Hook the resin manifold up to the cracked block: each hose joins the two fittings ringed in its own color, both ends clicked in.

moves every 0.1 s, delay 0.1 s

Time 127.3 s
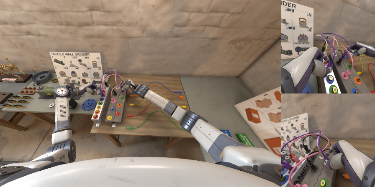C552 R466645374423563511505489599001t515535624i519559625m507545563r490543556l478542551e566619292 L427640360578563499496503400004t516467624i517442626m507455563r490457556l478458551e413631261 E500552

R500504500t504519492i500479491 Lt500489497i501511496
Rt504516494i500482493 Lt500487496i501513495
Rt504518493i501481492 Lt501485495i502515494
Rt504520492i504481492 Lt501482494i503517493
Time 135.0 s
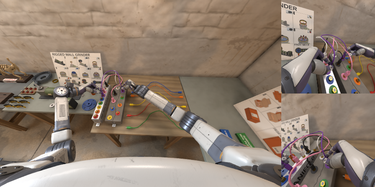C551 R466645376422562512505487599000t520539624i516556626m506545563r490543556l478542551e565620293 L426639361578562500496505400000t519464625i517447626m506455563r490457556l478459551e412631263 E500552

R500518501 L499514503
R500519500 L499515502
R500520501
hold
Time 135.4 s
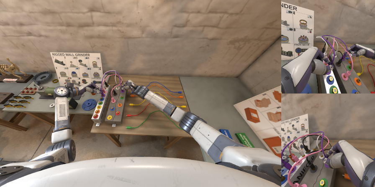C551 R466645376422561512505486599000t521539624i517556626m506545563r490543556l478542551e565620293 L426639362578562501496506400000t520463625i517446626m506455563r490457556l478459551e411631263 E500552

hold
R500514501 L499516502
R500509501 L499517502
R499505501 L499515502
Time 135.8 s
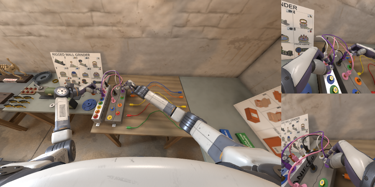C551 R466645375422562512505487599000t520539624i516557626m506545563r490543556l478542551e565620292 L426640361579562500496505400000t520464625i517447626m506455563r490457556l478459551e412631263 E500552

R499501501 L500515501
R499500501
hold
R500501502t497504498i501491497m500500502r500499502l500499501
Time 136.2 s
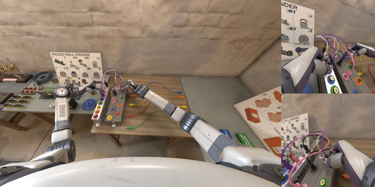C551 R466644375423563511505488599000t518540624i516557626m506545563r490543556l478542551e565619292 L426640361579562500496506400000t521464625i517447626m506455563r490457556l478459551e412631262 E500552

Rt497496500i500500499m500500504r500499504l501499502
R501501502t497490500i499506499m500499509r500498508l501498507
Rt498489501i499507499m500499506r500499505
Rt498491501i499507500l500499505
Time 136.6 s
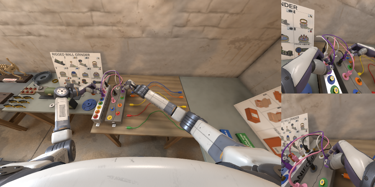C551 R467644375423563511505488599005t515532624i515561625m506544570r490541562l479540557e566619293 L426640361579562500496506400000t521464625i517447626m506455563r490457556l478459551e412631263 E500552

Rt500496500i500504500m500500502r500500502l500499503
Rt500499500i500501500m500500502
Rm500500502r500500502
R498502503t500501500m500500502r500500502
R497503504
R497504505r500499501
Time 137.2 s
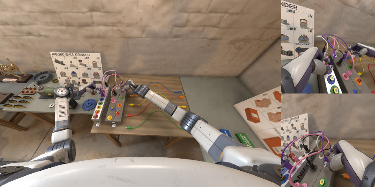C551 R466644375423563511505488599010t515529624i515565625m507544573r490541565l479539560e565619293 L426640361579562500496506400000t521464625i517447626m506455563r490457556l478459551e412631263 E500552

hold
hold
hold
L501511500t496484495i502515495
L501507500t496482494i502517493
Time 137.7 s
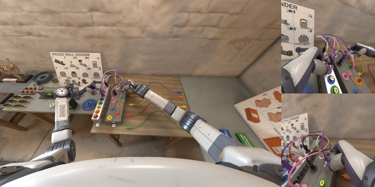C551 R466645375423563511505488599010t515529624i515565625m507544574r490540566l479539560e565619293 L426640361578562500496506400000t521464625i517447626m506455563r490457556l478459551e412631262 E500552

L501503501
L501500501i501517493
L502499500t496479493i501517493
Lt496479493i500517493
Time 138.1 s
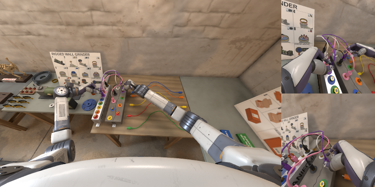C552 R466645375423563511505489599010t515529624i515565625m507544574r490540566l479539560e566619292 L426640360578563499496504400000t520465626i519449625m506455563r490457556l478459551e412630261 E500552

L501500499t496485495i500511495m500500502r500501502l500501501
R501500500 L498500500t497497498i500496500m500501507r500501503l500501503
R507495499 L492494500t496505498i498487500m500501508r500502508l501503506
R515488499e519495503 L484486501500500501500t496507499i498488499m500500506r500501505l501501507
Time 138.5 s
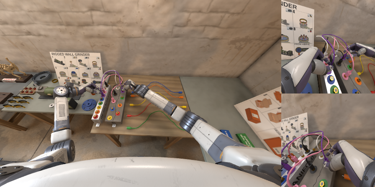C552 R467644375423563511505489599010t515529624i515565625m507544574r490540566l479539560e567619292 L425639360578563499496504400000t517465625i516445625m506457569r490459559l478460554e411630262 E500552

R524479498500500498500 L481472501500500503500i499489500m500500502
R530473499500500495500 L482461500500500506500t499503500i499495500m500500502r500500502e484488510
R534470499499500489500 L490452500500500511500i500499500m500500502r500500502l500500502
R537472501499501483500 L498451500500499516500m500500502r500500502
